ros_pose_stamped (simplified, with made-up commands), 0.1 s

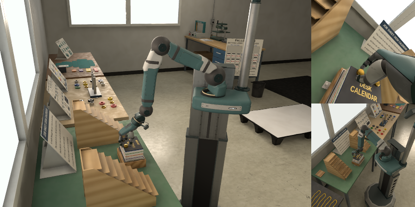R 232 -456 964, 0 0 -100, 32 -95 0, 13, tips 15 28 124, 16 67 126, 6 45 65. Base. Camera 1455 -83 1750, -91 -16 -38, -18 98 2
pose: {position: {x: 0.2324, y: -0.4562, z: 0.9635}, orientation: {x: 0.987, y: 0.164, z: 0.001, w: 0.001}}
gripper: {position: 0.0125}
thumb: {thumb_x: 0.0148, thumb_y: 0.0285, thumb_z: 0.1242}
index: {index_x: 0.0158, index_y: 0.0673, index_z: 0.1255}
middle: {middle_x: 0.0064, middle_y: 0.0447, middle_z: 0.0646}
base: {forward: 0.0000, left: 0.0000, turn_left: 0.000}

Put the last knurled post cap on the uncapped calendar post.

pose: {position: {x: 0.2325, y: -0.4563, z: 0.9638}, orientation: {x: 0.987, y: 0.163, z: -0.001, w: 0.001}}
gripper: {position: 0.0113}
thumb: {thumb_x: 0.0029, thumb_y: 0.0305, thumb_z: 0.1242}
index: {index_x: 0.0268, index_y: 0.0653, index_z: 0.1255}
middle: {middle_x: 0.0064, middle_y: 0.0448, middle_z: 0.0658}
base: {forward: 0.0001, left: 0.0000, turn_left: 0.000}
